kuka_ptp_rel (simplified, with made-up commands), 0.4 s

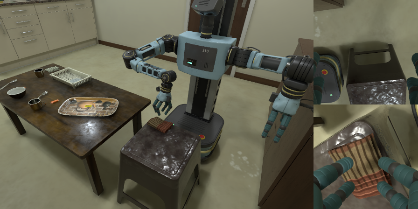R joints 73 36 -91 123 60 -92 -66, 388 -89 53, 20 -7 -98, -86 45 -21, 30, tips 19 -23 131, 19 24 131, -19 23 131, -19 -23 131. L joints 109 66 -91 77 -86 108 7, 489 446 277, 0 0 -100, 100 -9 0, 112, tips 19 66 131, 19 -66 131, -19 -66 131, -19 66 131. Torso joints 369. Camera 1128 350 705, -69 -44 -57, -54 84 1

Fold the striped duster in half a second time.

R: PTP_REL {A1 0.74, A2 1.15, A3 -2.96, A4 2.62, A5 -3.37, A6 2.25, A7 -10.42}
R: GRIP(30.8)
